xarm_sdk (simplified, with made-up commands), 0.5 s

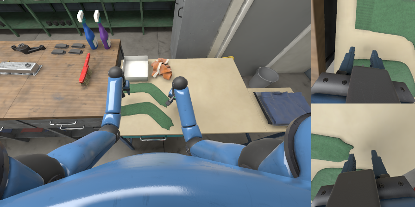R 493 -163 875, 7 -6 -100, -56 -83 1, 40. L 588 179 876, 10 0 -99, 1 -100 0, 40. Base. Camera 96 -4 1596, 48 -3 -88, -6 -100 0
right.set_servo_cartesian([493.3, -163.5, 874.8, 179.7, -5.4, -34.0])
right.set_gripper_position(360)
left.set_servo_cartesian([587.5, 178.7, 875.8, -179.9, -5.9, 0.4])
left.set_gripper_position(361)
base.move(0.0, 0.0, 0.0)

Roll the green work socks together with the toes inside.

right.set_servo_cartesian([527.8, -117.8, 852.0, 179.8, -2.1, -46.3])
left.set_servo_cartesian([645.0, 174.0, 852.6, -180.0, -3.0, 1.5])
